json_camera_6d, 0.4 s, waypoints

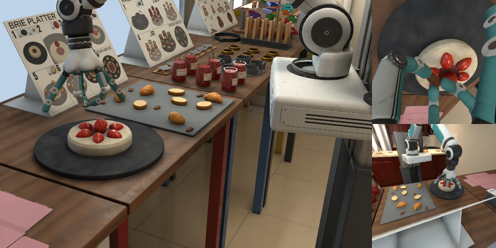R -255 -47 1218, 10 98 19, 46 13 -88, 22, tips 0 -20 132, 103 -34 137, 11 15 133, -11 15 133, -103 -33 137. Camera 1413, 4 -92 -40
{"arm": {"position": [-0.255, -0.047, 1.218], "rotation": [0.884, -0.176, 0.432, 0.456, 0.127, -0.881], "gripper": 0.022, "thumb": [0.000, -0.020, 0.132], "index": [0.103, -0.034, 0.137], "middle": [0.011, 0.015, 0.133], "ring": [-0.011, 0.015, 0.133], "little": [-0.103, -0.033, 0.137]}}

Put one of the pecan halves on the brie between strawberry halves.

{"arm": {"position": [-0.255, -0.038, 1.223], "rotation": [0.884, -0.175, 0.433, 0.456, 0.127, -0.881], "gripper": 0.020, "thumb": [0.000, -0.019, 0.131], "index": [0.104, -0.034, 0.136], "middle": [0.010, 0.015, 0.132], "ring": [-0.010, 0.014, 0.132], "little": [-0.103, -0.033, 0.137]}}
